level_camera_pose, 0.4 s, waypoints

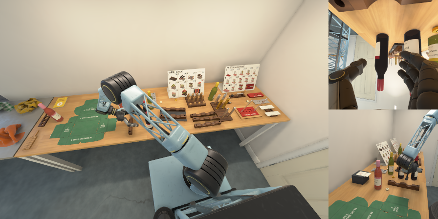R -232 789 526, 87 49 -3, 3 -1 100, 91, tips 0 -58 175, 30 56 178, 0 56 178, -30 56 178. Base. Camera 921, 0 78 62, 100 0 0
R442697382587549497503499600091t500500500i500500500m500500500r500500500 B500500500

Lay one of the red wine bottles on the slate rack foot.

R444698381587550497503499600086t500504500i500496500m500496500r500496500
